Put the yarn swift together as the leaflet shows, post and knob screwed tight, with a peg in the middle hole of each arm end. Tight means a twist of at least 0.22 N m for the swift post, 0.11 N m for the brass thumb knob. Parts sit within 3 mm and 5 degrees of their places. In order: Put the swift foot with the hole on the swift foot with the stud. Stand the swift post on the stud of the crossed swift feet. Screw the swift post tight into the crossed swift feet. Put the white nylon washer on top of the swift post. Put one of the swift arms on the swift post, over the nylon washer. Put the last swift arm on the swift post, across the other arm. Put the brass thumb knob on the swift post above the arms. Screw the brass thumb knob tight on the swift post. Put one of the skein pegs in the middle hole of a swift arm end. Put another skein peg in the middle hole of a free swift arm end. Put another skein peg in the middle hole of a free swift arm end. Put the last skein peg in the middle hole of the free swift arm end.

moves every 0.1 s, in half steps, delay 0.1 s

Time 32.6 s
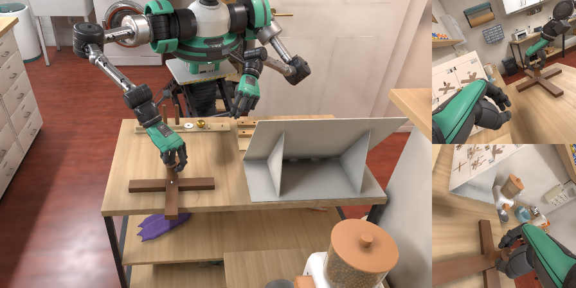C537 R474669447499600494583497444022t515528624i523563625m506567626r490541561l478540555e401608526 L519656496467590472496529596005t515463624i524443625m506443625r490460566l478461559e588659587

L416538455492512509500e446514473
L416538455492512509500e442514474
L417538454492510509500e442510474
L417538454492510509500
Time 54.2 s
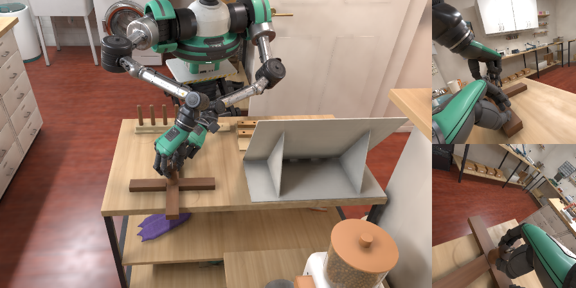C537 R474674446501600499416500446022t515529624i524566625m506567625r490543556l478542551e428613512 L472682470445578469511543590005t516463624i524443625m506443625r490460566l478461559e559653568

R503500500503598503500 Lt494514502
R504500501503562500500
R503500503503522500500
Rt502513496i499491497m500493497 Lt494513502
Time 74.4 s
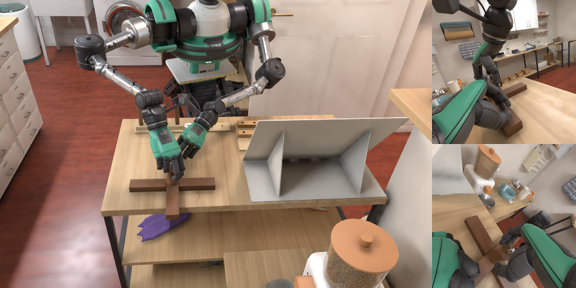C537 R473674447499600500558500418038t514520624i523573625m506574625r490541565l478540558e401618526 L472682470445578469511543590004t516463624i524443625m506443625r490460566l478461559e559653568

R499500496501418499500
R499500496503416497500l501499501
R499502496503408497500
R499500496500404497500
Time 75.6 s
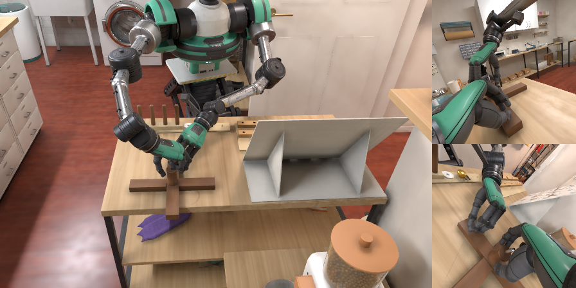C537 R473674446500600500591500541038t514520624i523573625m506574625r490540566l479539560e432622512 L472682470445578469511543590004t515462624i524443625m506443625r490460566l478461559e559653568

Rt501501500i500498500m500498500
R499502496500502500500t501507500i500495500m500493500
R496502496500504500500t501504500m500490500
R497502497500506500500t500504500i500495500m500496500
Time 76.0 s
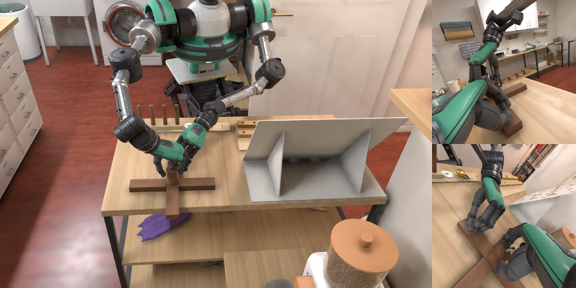C537 R473674445500600500592500540031t515524624i523570625m506570625r490540566l479539560e432622512 L472682470445578469511543590005t516463623i524443625m506443625r490460566l478461559e559653568

R499502499500508500500t500503500i500495500m500501500e482494505 Lt495515503
R499502499500514500500i500499500m500501500
R499502499500520500500t500503500 Lt494514503
R499502499500548500500t500504499i500496499m500497499
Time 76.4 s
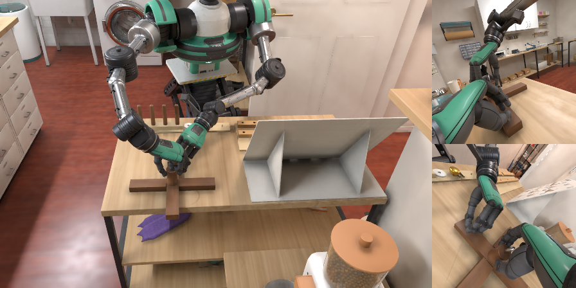C537 R473674445500600500595500532027t515527624i524568626m507569625r490540566l479539560e429621513 L472682470445578469511543590005t516463623i524443625m506443625r490460566l478461559e559653568

R497502500500578500500t501515496i499489497m499491497r500501498l500501498
R499500501500592500500t502521493i498486496m499489496r500500497l501500497 Lt494514503
R499500501500594500500t503523492i498485496m499488496r500500497l501500497e417480545
R501500501499592499500t504525491i497485496m500488496r500500497l501500497
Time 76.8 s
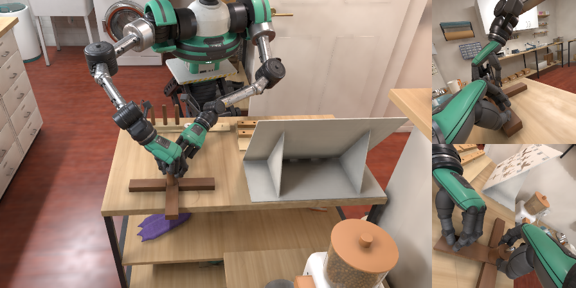C537 R472675446499600500597501476022t514529623i524566625m506567625r490540564l479539557e411621520 L472682470445578469511543590004t515463624i524443625m506443625r490460566l478461559e559653568

R503500500499586499500t505527490i497484495m500488495r500500497
R501500499500582500500t505525490i497486495r500500497l500500498
R501500499500582500500t505522492i498487496m500490496r500500497l500500498
R503500500499584501500t505520494i498488497m500492497l500500498
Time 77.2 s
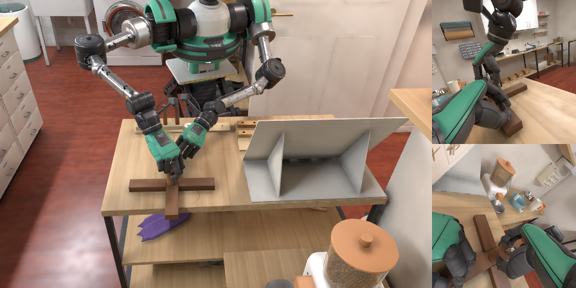C537 R473674446500600500557500418022t514529623i524566625m506566625r490540560l479539554e401617526 L472682470445578469511543590004t516462624i524443625m506443625r490460566l478461559e559653568

R503500500499588501500t504518494i498489497r500501497l500501498
R503500500499596501500t504517495m500493498
R504500499500604503500t504515496i498490497m500493498l500501499
R504500499500606503500t504514496m500494498r499501499l500501499
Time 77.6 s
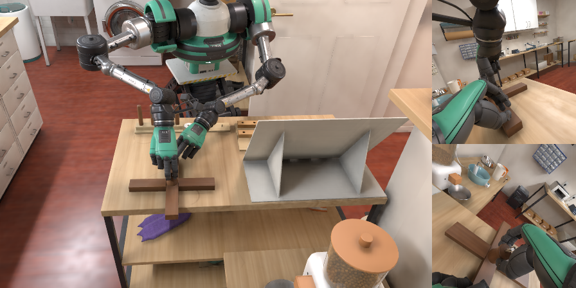C537 R473674446501600500500500400022t514529624i524567626m506567625r491541557l479540552e403617524 L472682470445578469511543590004t516463624i524443625m506443625r490460566l478461559e559653568

R504500499500606503500
R503500497500606503500r499501499l500501499e590500459
R504500496500604503500t504516495r500502499
R504498496500604503500
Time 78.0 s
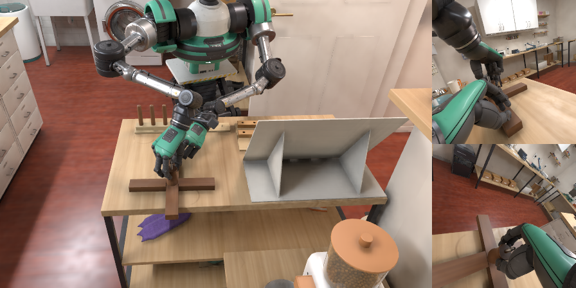C537 R473674446501600499423500437022t514529624i524566625m505566625r490542556l478542551e424618514 L472682470445578469511543590004t516462624i524443625m506443625r490460566l478461559e559653568

R503498497501606501500t504517495i498489497m501493498e608508477
R503498497501606501500t504518494m501493497
R503498497501584501500
R501498499501544501500
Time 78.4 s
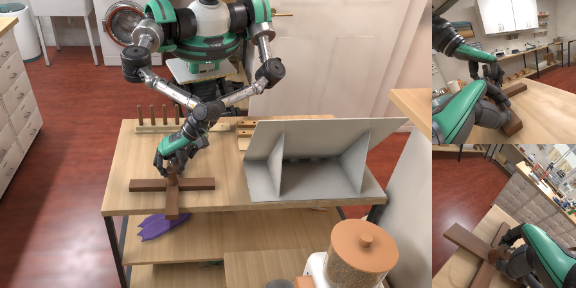C537 R473675445501600499400501499022t514529624i524566625m506567625r490543556l478542551e441620510 L472682470445578469511543590004t516462624i524443625m506443625r490460566l478461559e559653568

R501498499
hold
hold
R501498499500496500500t503510497i499493498m500495498
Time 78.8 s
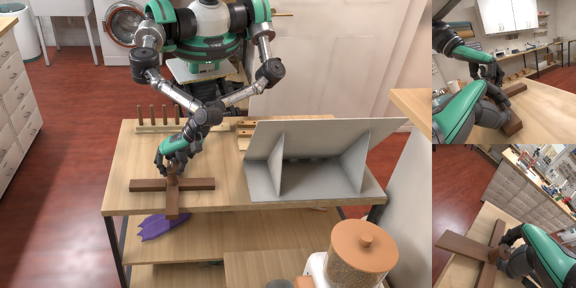C537 R474675446500600500401500510022t514529623i524567626m506567625r490543556l478542551e448621510 L472682470445578469511543590004t515462624i524443625m506443625r490460566l478461559e559653568

R503498497500486500500t500501500i500499500m500499500
R500498497500450500500t500499500i500501500m500501500
R501498499500414500500t500499500i500501500m500502500e411484506
R500502500501396499500t500498500i500502500m500501500
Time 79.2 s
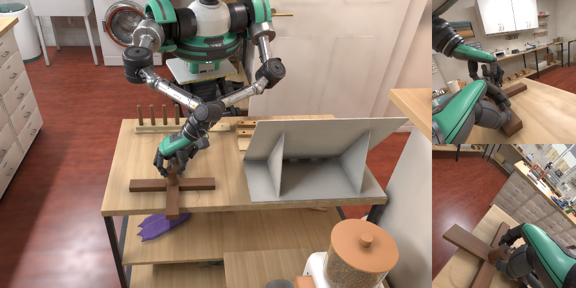C537 R474674445500600499401500484026t514528624i524568626m506569625r490543556l478542551e442621510 L472682470445578469511543590004t516462624i524443625m506443625r490460566l478461559e559653568

R499502501501394499500t499498500i500503500m500502500
R499502501501394499500t500493500i500506500m500505500r500499502l500499501 Lt495515502
R499502501501394499500m500504500r500498506l501498505e403490537
R499502501501394499500i500503500m500502500r500499505l500499504
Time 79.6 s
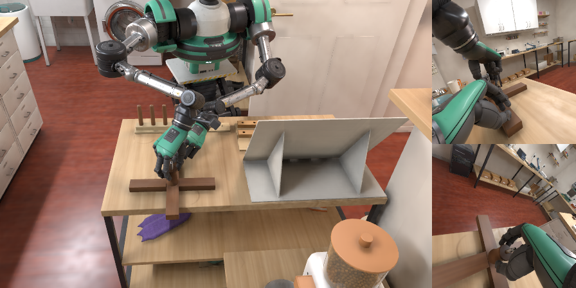C537 R474674446500600500443500418034t514523624i524573626m506573625r490542557l478541552e421618515 L472682470445578469511543590004t516462624i524443625m506443625r490460566l478461559e559653568

R497502500500394497500r500499503l500499503
R497500500500396497500t501499501r500500502l500500502
R496502499500398497500r500500502e451496533
R497500497501406496500r500500502
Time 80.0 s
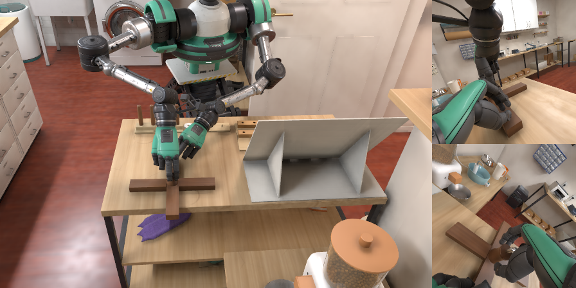C537 R474674447499600500519500402039t515520624i524574626m506574625r490541562l478540556e404618524 L472682470445578469511543590004t516462624i524443625m506443625r490460566l478461559e559653568

R497500494501414496500r500500502l500500502
R497500494500418497500r500500502
R497500494500418497500r500500502
R497500497501418499500l501500501
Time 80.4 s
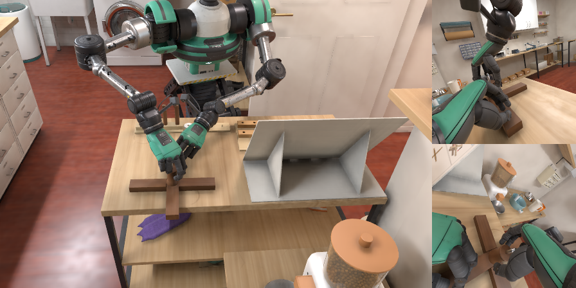C537 R473674446499600499575500434039t515520625i524574626m506574625r490541564l478540558e401618526 L472682470445578469511543590004t516463624i524443625m506443625r490460566l478461559e560653568

R499500496501412499500r500499501
R499502496501404499500e570512459 Lt494515502
R499502496503406497500l500499501
R499500496501414499500
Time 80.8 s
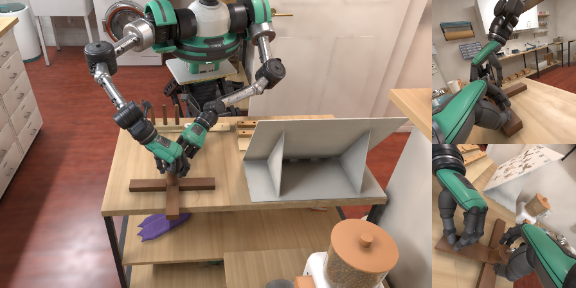C537 R473674446500600499600500496039t515520625i524574626m506574625r490540566l479540559e411621520 L472682470445578469511543590005t516463624i524443625m506443625r490460566l478461559e559653568

R500502497500422500500 Lt494514503
R501500499501450501500 Lt494514503
R503500500501482501500 Lt494514503
hold
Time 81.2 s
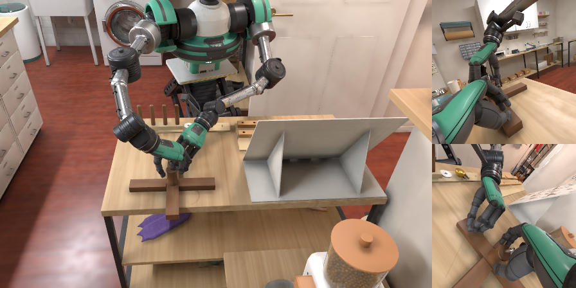C537 R473674446501600499591500541039t515520625i524574626m506574625r490540566l478539560e432622512 L472682470445578469511543590004t516462624i524443625m506443625r490460566l478461559e559653568

R496502499
hold
hold
R499502499501502501500t500506500i500494500m500495500
R497502497500504500500
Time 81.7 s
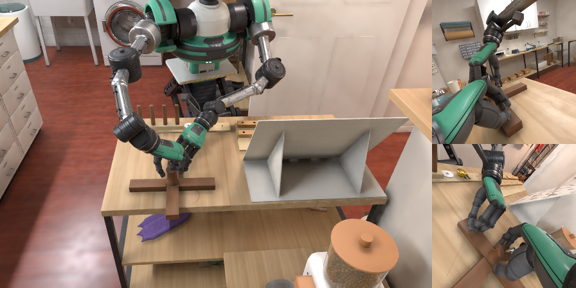C537 R473674446500600500591500541039t515520625i524574626m506574625r490540566l478539560e432622512 L472682470445578469511543590004t516462624i524443625m506443625r490460566l478461559e559653568

R497502497500506500500t500506500i499493500m500495500
R499502499500508500500t500505500i499494500m500495500
R499502499500514500500t500503499i499497499m500498499
R497502497500522500500t501512496i499493497m500494497r500500498l500501498
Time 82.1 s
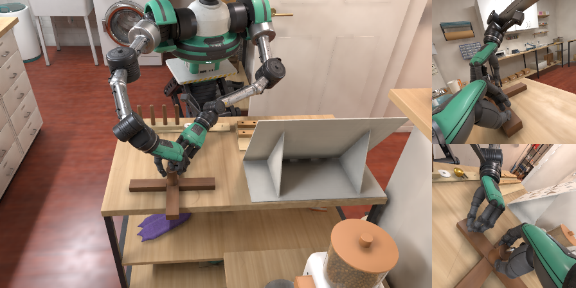C537 R473674446500600500593500537026t515527625i524567626m506569626r490540566l478539560e430622512 L472682470445578469511543590004t516462624i524443625m506443625r490460566l478461559e559653568

R497502497500550500500t502521493i499489496m500490496r500500497l501500497e427494524
R499500499500580500500t503524491i498487496m499488495r500500497l501501497
R500500500500594500500t503528489i498484495m499486495r500500497l501501497
R500500500500596500500r500500497
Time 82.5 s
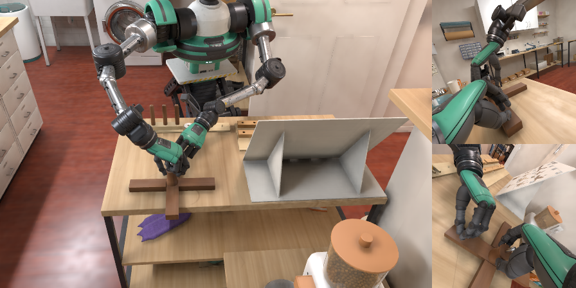C537 R472675446499600500600501501022t515530624i524566625m506568625r490540563l479539557e415621518 L472682470445578469511543590004t516462624i524443625m506443625r490460566l478461559e559653568

R501500499499594499500r500500497l500500498 Lt495515502
R501500499499588499500t503525490i497486496m500487495r500500497l500500498
R501500499500584500500t502522492i497488497m500489496l500500498e476480516
R501500499500582500500t502520493i498489497m500490496r500501497l500501498
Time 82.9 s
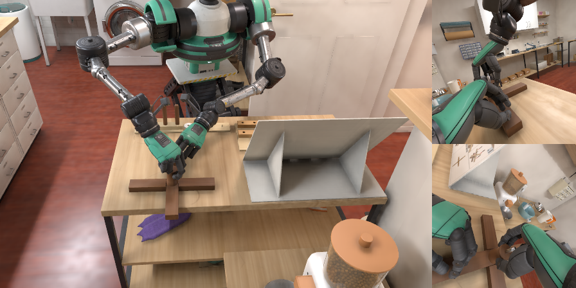C537 R473675446500600500573500431021t515530624i524566625m506567625r490540559l479540554e401617526 L472682470445578469511543590004t516462624i524443625m506443625r490460566l478461559e559653568

R501500499499584501500t502518494i498490497m500491497l500501498
R500500497499588501500t503516495i499491497e517506488
R500500497500598500500t503515495m500492497r499501499l500501499 Lt494515502
R503500497500606500500i498492498
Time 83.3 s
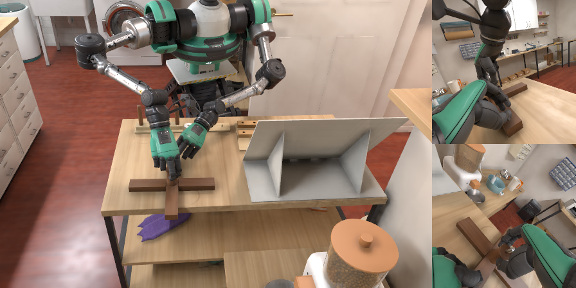C537 R473675446500600500526500403022t514529624i524565625m507568625r490541557l478541552e402617525 L472682470445578469511543590004t516463624i524443625m506443625r490460566l478461559e559653568

R503500497500610503500i498493498r500501499
R503500497500600503500t506518495i498492498m499489497r500502499
R503500500500560503500t505520493i499492497m499485495e553498474
R500500503501522501500t502519493m499483493
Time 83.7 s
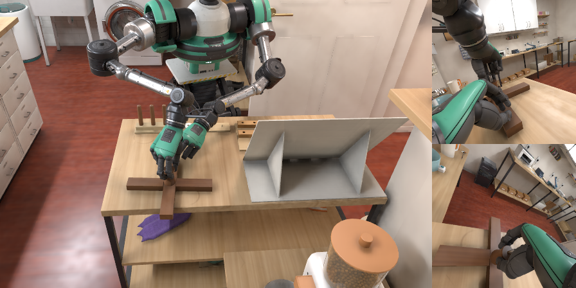C537 R473674445501600499451499413018t516533623i523562624m507570625r490542556l478542551e415619517 L472682470445578470511543590005t517463624i524443625m506443625r490460566l478461559e559653568

Rt499515494i499494498m499479492 Lt492513502
Rt496509497i499497500
Rt494502500i500498500m499487496
Rt496502500i500499500m499491497 Lt491511502
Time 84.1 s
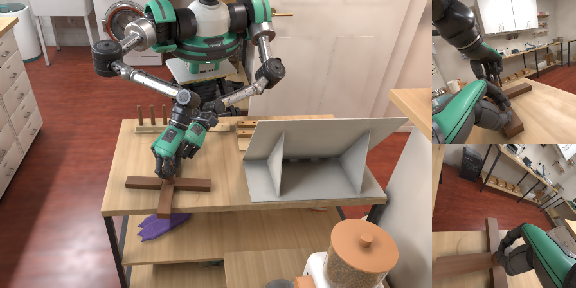C537 R473674445500600498443499418005t521541620i522555622m507568625r490543556l478542551e417618516 L472682471445578470511543590007t517465624i524443625m506443625r490460566l478461559e559653568

R500502506t499501499i500500499m500498499 Lt491510502
R496502507t501501499i500502500m500501500
R493502504503498500500t501500499i500502500 Lt490510502
R492502503503496500500t500498500i500502500m500500499 Lt490509501
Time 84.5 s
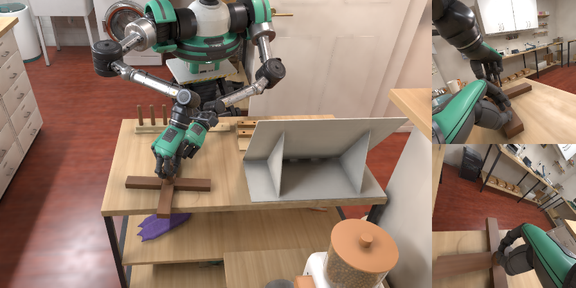C537 R473674446500600498443499418008t521540621i522556622m508571626r490543556l478542551e417618516 L472682471445578470511543590006t517464625i524443625m506443625r490460566l478461559e559653568

R492502503503492500500t499497500i500503500m500501499
R492502503503490500500t498490501i500509501m500505499r500499502l500499501
R492502503503488500500t495481503i501516503m499507500r500498504l501498503
R492502503503476500500t494479503i501518502r500497505l501498506
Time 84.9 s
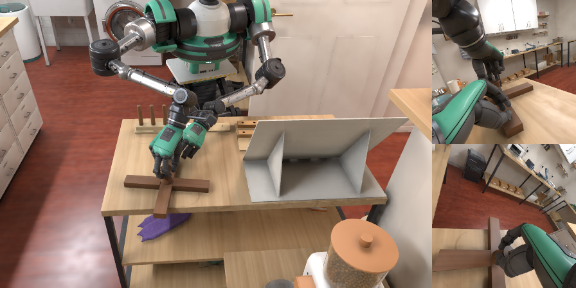C537 R471674446500600499448499414020t520534621i523563623m507575625r490542557l478541552e414618518 L471682471445578470511543590005t517463625i524443625m506443625r490460566l478461559e559653568

R496502501503440500500t496488502i501514501m499501500r500499506 Lt489509501
R497502500501408499500t498496501i500503501m500497500
R497504500501396499500r500500504l500500502
R497502500501396499500i500496500m500498500r500500502l500500502
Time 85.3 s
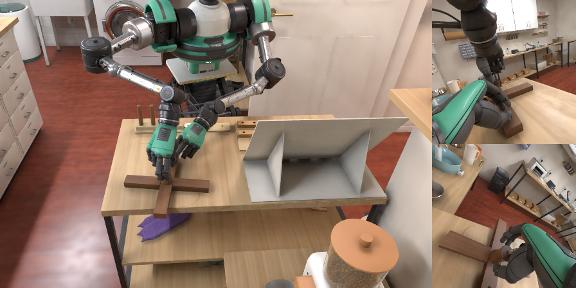C537 R471674447500600500486500401045t516518624i524579625m507578625r490541563l479540557e405618523 L471682471445578470511543590005t517463624i524443625m506443625r490460566l478461559e559653568

R499500499501404499500r500500502e469494523
R499502496500414497500i500499500
R500500494501418496500
R499500496501418496500
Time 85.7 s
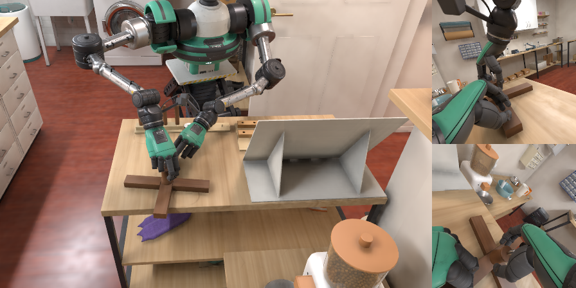C537 R470675447499600500561501421042t515518624i524575625m507576625r490541566l479540559e399618528 L471682471445578470511543590005t516463624i524443625m506443625r490460566l478461559e560654568

R500500497500416497500
R499500496500410497500
R501502496501402499500
R501502496501400499500e588510449
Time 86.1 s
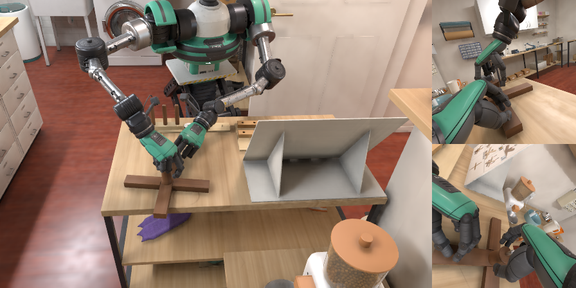C537 R469674447499600499597500474042t515518624i524575626m507576625r490541566l479540559e407621522 L471682471445578470511543590005t516463625i524443625m506443625r490460566l478461559e559654568

R501502496501402499500 Lt491509501
R500500497501418499500
R501502499503456500500
R501500499501486501500
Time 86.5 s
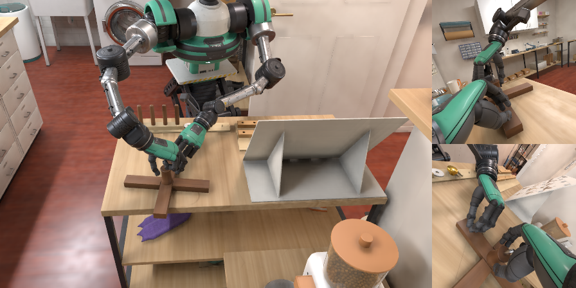C537 R469675447501600499594500534042t515518624i524575626m507576625r490541566l479540559e424622514 L471682471445578470511543590005t516463624i524443625m506443625r490460566l478461559e559653568

hold
hold
R499502496t500504500i500495500m500496500
R498502493t500510500i500489500m500490500
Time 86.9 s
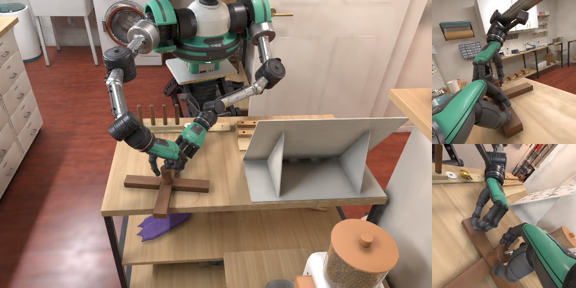C537 R469674447501600500592500540042t515518624i524575626m507576625r490541566l479540559e427622513 L471682471445578470511543590005t516463624i524443625m506443625r490460566l478461559e559653568

R504502493t500512500i500489500m500488500
R510502493500502500500t500505499i500497499m500498499
R514502494500504500500t501516495i499494497m499495497r500500498l500500499
R513502496500510500500t502529489i498488495m499491495r500500497l500500497
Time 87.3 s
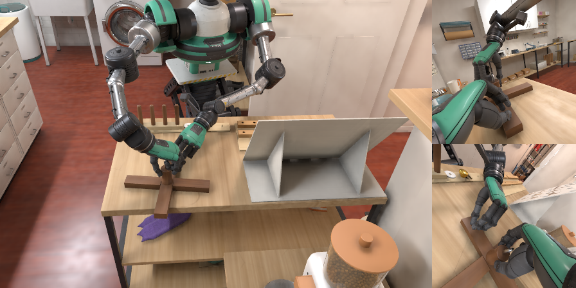C537 R470674446500600500592500539026t515525625i524566626m507565625r490541566l479540559e429622512 L471682471445578470511543590004t516463624i524443625m506443625r490460566l478461559e559653568

R508502497500528500500t504536485i498483494m499486494l501500497
R504500499500546500500t506534485i497481493r500500497
R503498500500554500500t508535485i497479493m500487495r500500497l501501498e426492528 Lt493511501
R503500500500556500500t510536485m500486495l500500498
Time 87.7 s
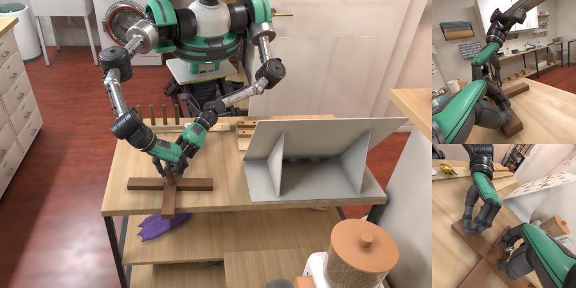C537 R472675445500600500598500520020t511529623i524565624m505563623r490541562l479540556e422623515 L472682471445578470511543590004t514462624i524443625m506443625r490460566l478461559e559653568

R503500500500556500500t512534485r500500497l500500498 Lt494511502
R503500500500552500500t514532487i496484494m500488495l500500498
R503500500500534500500t516527490i496487496m500491496r500501497l500501498 Lt495511502
Rt517523492i496489496m500493497l500501498
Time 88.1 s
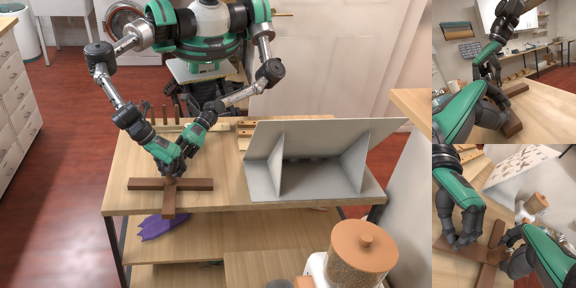C537 R472675446500600500598500480018t506530623i526563625m506562623r490540559l479540554e409621521 L472682471445578470511543590004t514462624i524443625m506443625r490460566l478461559e559653568

R501500501500502500500t518520494i496490497m499494498 Lt495511502
Rt516517495i497490497m499497499r499501499l500501499
Rt515515496i498488497m500499500l500501499
Rt513513496i498486496m500501500r500501499
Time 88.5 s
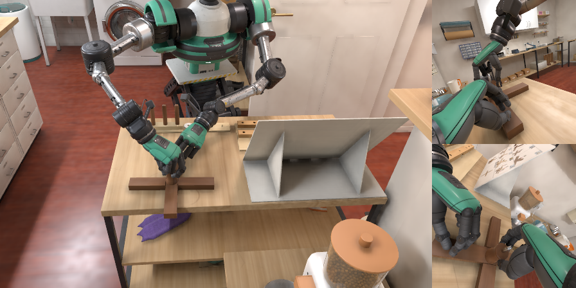C537 R472675445500600499597499474016t512532623i523567626m505559622r490542557l478541551e408621521 L472682471445578470511543590005t515463624i524443625m506443625r490460566l478461559e559653568

Rt511511497i498487496r500501499
R500500503i498486496m500501500
Rt509510497i499488496
Rt504505499i500495499
Rt500500499i500501500
Rt500499500i500501500m500501500 Lt494510502
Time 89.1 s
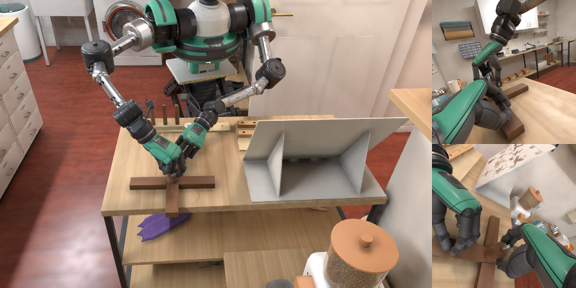C537 R472674445500600499597499474018t513530623i524568626m506560622r490543556l478542551e408621522 L472682471445578470511543590005t516463624i524443625m506443625r490460566l478461559e559653568

Rt501499500i500502500m500502500
Rt501499500i500502500m500503500
Rt501496500i500504500m500505501r500499501l500500501
Rt502490501i500506500m500510502r500499502l500499501
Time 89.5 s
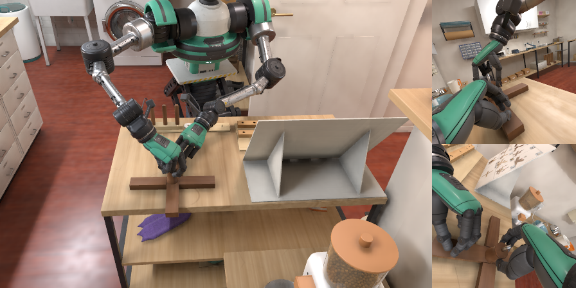C537 R472674446500600500597500474024t513528623i524571626m506563623r490542556l478542551e408621522 L472682471445578470511543590004t516462624i524443625m506443625r490460566l478461559e559653568

Ri500504500m500510502r500498506l501498505
Rt501494501r500499505l500499503
Rm500504501l501499505
Ri500499500r500500502l501499504
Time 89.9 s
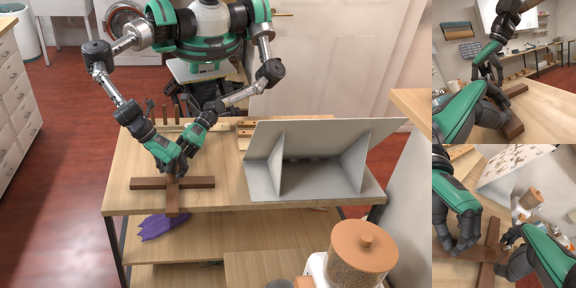C537 R472674446500600500597500474040t515519625i524575626m506573625r490541562l478540555e408621522 L472682471445578470511543590004t516462624i524443625m506443625r490460566l478461559e559653568

Rr500500502
R499502499500494500500r500500502l500500502
R500502500500486500500r500500502l500500501
R500500500500476500500r500500502l500500501
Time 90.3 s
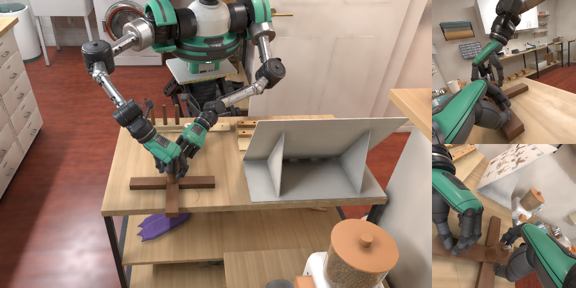C537 R472674446500600499597500478040t515519625i524574626m506574625r490541564l479539559e408621521 L472682471445578470511543590004t516462624i524443625m506443625r490460566l478461559e559653568

R499500501500470500500
R500502503501468499500
R500502503501468499500
R500502503500466500500
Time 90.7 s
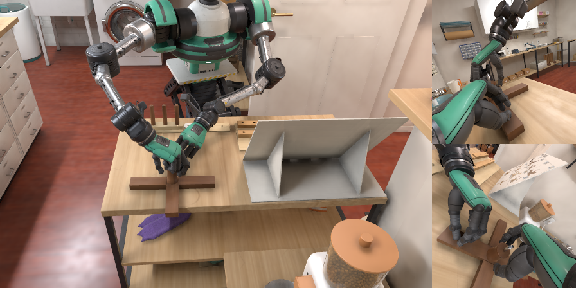C537 R472674447501600500600499500040t515519625i524574626m506574625r490541566l479539560e412622519 L472682471445578470511543590004t516462624i524443625m506443625r490460566l478461559e559653568

R500500503500466500500
R500500500501468501500e538494484
R500500500501470501500
R500502500500474500500
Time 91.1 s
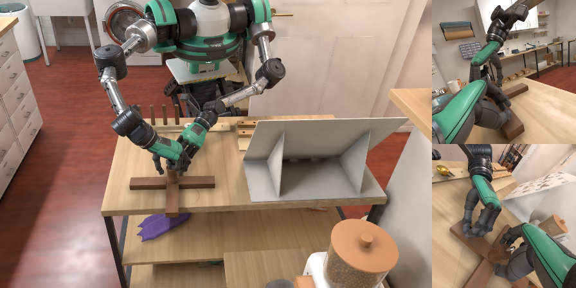C537 R472674448500600500597500524040t515519625i524574626m506574625r490541566l479539560e419622516 L472682471445578470511543590004t516462624i524443625m506443625r490460566l478461559e559653568

R501502501500480500500 Lt493511502
hold
hold
hold
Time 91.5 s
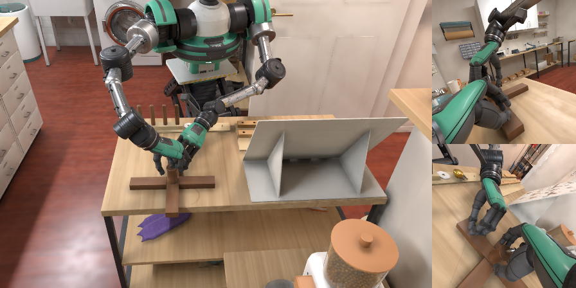C537 R472674448500600500593500536040t515519625i524574626m506574625r490541566l479539560e424622514 L472682471445578470511543590004t516462624i524443625m506443625r490460566l478461559e559653568

R499502496t500506500i500494500m501496501
Rt500511500m501490501 Lt494512502
R500500497500502500500t500511500i500493500m500489500
R500500497500510500500t500505499i500493499m500497499
R497502497500526500500t500505498i500496499m500495498
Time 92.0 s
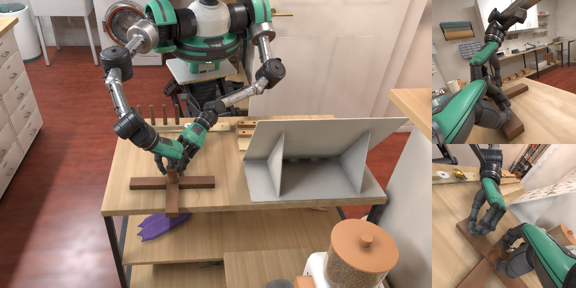C537 R472674448500600500594500535026t515527625i524568626m507568627r490541566l479539560e424622514 L472682471445578470511543590004t516462624i524443625m506443625r490460566l478461559e559653568

R497502500500540500500t502518494i499491497m499489495r500500498l500500498
R499502499500548500500t504529489i498486495m499483493r500500497l501500497
R499502499500550500500t505533486i497484494m499481491
R500500497500550500500t506533486m499481492r500500497l501501497e452488524
